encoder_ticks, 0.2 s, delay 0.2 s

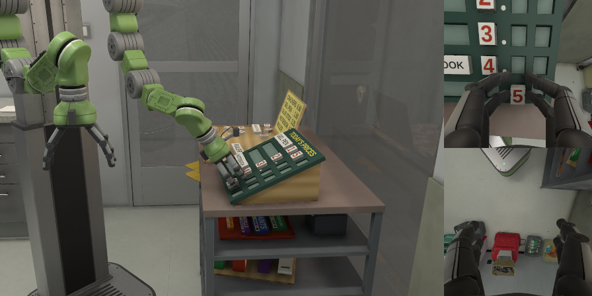R joints 4 -16 75 53 120 148 63, 494 -230 210, 0 0 -100, 61 80 0, 126, tips 18 -74 147, 18 74 147, -18 74 147, -18 -74 147. L joints -11 0 36 54 123 88 -50, 594 227 63, 35 44 -83, 78 -63 0, 22, tips 18 19 146, 18 -19 146, -18 -20 147, -18 20 147. Torso joints 848. Base. Camera 1389 -689 565, -65 69 -32, 73 69 1
2098,1868,2906,2653,3409,3734,2760,126,18,-74,147,18,74,147,-18,74,147,-18,-74,147,1925,2044,2453,2667,3448,3053,1483,22,18,19,146,18,-19,146,-18,-20,147,-18,20,147,848,0,0,2048

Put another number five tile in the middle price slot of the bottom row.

2098,1869,2905,2653,3409,3734,2760,126,18,-74,147,18,74,147,-18,74,147,-18,-74,147,1931,2053,2440,2659,3454,3035,1491,22,18,19,146,18,-19,146,-18,-14,145,-18,13,145,848,0,0,2048
